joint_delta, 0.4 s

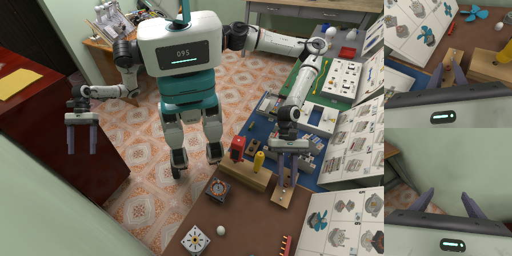R joints -28 11 62 139 -125 79 -17, 314 -500 105, 76 -15 -64, -20 -98 0, 90. L joints 69 68 -93 107 -144 34 55, 579 303 39, 71 -17 -69, -23 -97 0, 31. Torso joints 368. Base. Camera 863 -25 759, -66 1 -75, 13 99 -10

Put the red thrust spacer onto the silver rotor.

L505502501504508504495469 B500500500
